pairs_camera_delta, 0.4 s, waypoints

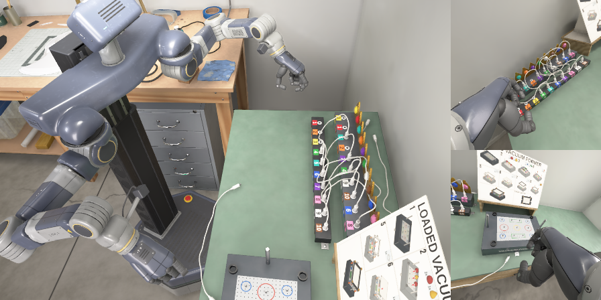R -123 273 815, 27 48 84, 76 42 -49, 17, tips 17 25 106, 17 69 108, 7 44 74, -10 40 66, -22 39 59. L 229 -207 1187, 2 82 57, -93 -19 31, 17, tips 17 -24 106, 17 -69 108, 6 -43 74, -10 -41 66, -22 -40 59. Base. Camera 1032, -11 -66 -74

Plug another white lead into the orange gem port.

R: position x=+0 y=+0 z=+0 grip=+1 thumb thumb_x=+0 thumb_y=-1 thumb_z=+0 index index_x=+0 index_y=+1 index_z=+0 middle middle_x=+0 middle_y=+0 middle_z=+0 ring ring_x=+0 ring_y=+0 ring_z=+0 little little_x=+0 little_y=+0 little_z=+0 | L: position x=+0 y=+0 z=+0 thumb thumb_x=+0 thumb_y=+1 thumb_z=+0 index index_x=+0 index_y=-1 index_z=+0 middle middle_x=+0 middle_y=+0 middle_z=+0 ring ring_x=+0 ring_y=+0 ring_z=+0 little little_x=+0 little_y=+0 little_z=+0 | base forward=+0 left=+0 turn_left=+8.6
